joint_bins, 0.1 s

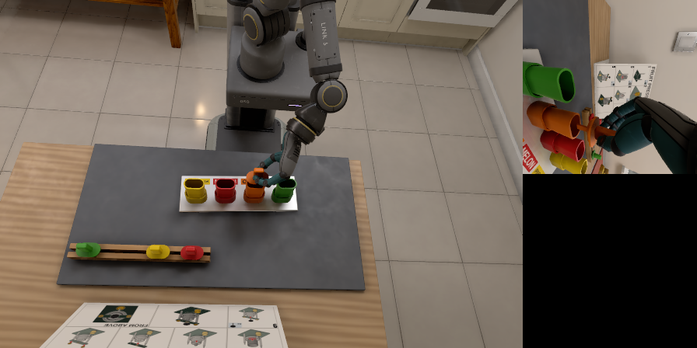R joints -37 9 -18 118 -75 47 53, 499 -6 157, 6 -73 -68, 100 5 3, 7, tips 13 30 104, 20 49 105, 5 49 105. Torso joints 495. Base. Camera 805 -59 782, -44 8 -90, -2 100 10

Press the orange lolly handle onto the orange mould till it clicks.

128 130 128 129 126 127 132 0 128 128 128 128 128 128 128 128 128 128 128 128 128
